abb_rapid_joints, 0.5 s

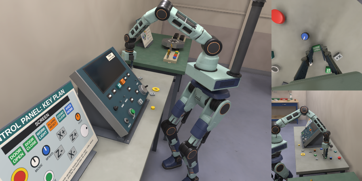R joints 28 57 -31 89 37 45 12, 393 -413 826, -1 1 -100, -100 -8 1, 31. Torso joints 390. Base. Camera 991 962 1480, -39 -79 -47, -91 40 9
MoveAbsJ [27.7,57.3,-30.9,88.6,37.1,45.4,11.5], vmax, fine, tool0;
g_MoveTo 31.5;
Set_torso [390.0];
Set_base [0.0,0.0,0.0];

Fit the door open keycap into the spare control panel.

MoveAbsJ [26.0,53.2,-32.3,90.5,35.3,47.4,12.1], vmax, fine, tool0;
g_MoveTo 21.9;
Set_base [0.0,0.1,0.0];
